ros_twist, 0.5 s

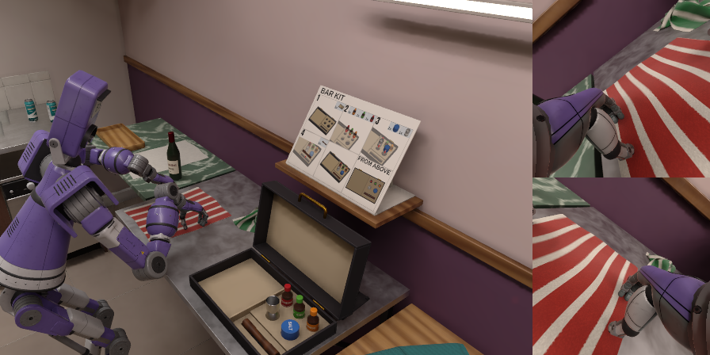R 485 -74 15, -1 1 -100, 100 -1 -1, 50, tips 15 14 124, 21 79 126, 4 79 125, -12 80 121. L 487 173 15, -1 0 -100, -100 1 1, 50, tips 15 -14 124, 21 -79 125, 4 -79 125, -13 -80 122. Base. Camera -170 -1491 1077, 51 71 -48, 81 -59 0

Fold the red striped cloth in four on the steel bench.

right_twist: {linear: {x: 0.000, y: 0.000, z: -0.001}, angular: {x: 0.00, y: -0.03, z: 0.00}}
right_gripper: {position: 0.039}
right_thumb: {thumb_x: 0.000, thumb_y: 0.010, thumb_z: 0.000}
right_index: {index_x: 0.000, index_y: -0.009, index_z: 0.000}
right_middle: {middle_x: 0.000, middle_y: -0.010, middle_z: 0.000}
right_ring: {ring_x: 0.000, ring_y: -0.009, ring_z: 0.000}
left_twist: {linear: {x: -0.001, y: 0.000, z: -0.001}, angular: {x: 0.01, y: -0.01, z: 0.00}}
left_gripper: {position: 0.040}
left_thumb: {thumb_x: 0.000, thumb_y: -0.010, thumb_z: 0.000}
left_index: {index_x: 0.000, index_y: 0.011, index_z: 0.000}
left_middle: {middle_x: 0.001, middle_y: 0.009, middle_z: -0.001}
left_ring: {ring_x: 0.000, ring_y: 0.010, ring_z: 0.000}
cmd_vel: {linear: {x: 0.000, y: 0.000}, angular: {z: 0.000}}
